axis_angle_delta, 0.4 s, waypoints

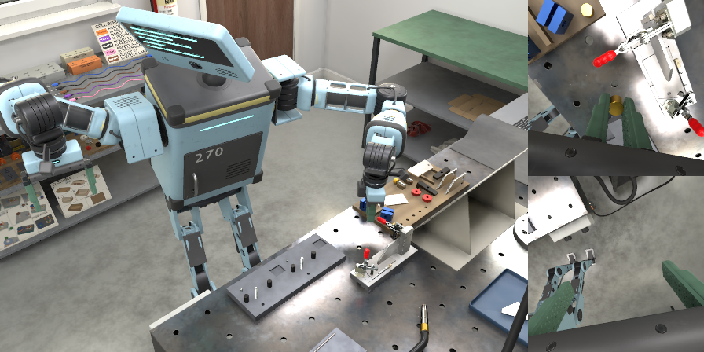R 337 -482 425, 0 0 -100, 0 -100 0, 110. L 460 299 131, 0 0 -100, 86 -51 0, 16. Base. Camera 1329 -505 1125, -71 37 -59, 48 88 -2

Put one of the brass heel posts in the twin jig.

right position: 0.0 0.0 0.0; rotation: 0.70 -0.71 0.01 0.1
left position: 1.4 -14.6 -0.2; rotation: 0.00 0.00 -1.00 11.9; gripper: 0.0
